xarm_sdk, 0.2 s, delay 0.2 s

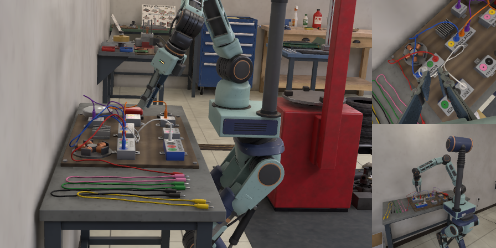R 369 351 180, 41 -22 -89, -50 -86 -1, 21. Base. Camera 440 2002 548, -12 -96 -25, -99 11 5
arm.set_servo_cartesian([369.2, 350.6, 180.3, -179.2, -27.7, -30.5])
arm.set_gripper_position(127)
base.move(0.0, 0.0, 0.0)

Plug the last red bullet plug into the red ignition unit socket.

arm.set_servo_cartesian([355.9, 390.5, 178.3, -179.5, -9.3, -30.8])
base.move(-0.1, 0.0, 0.0)
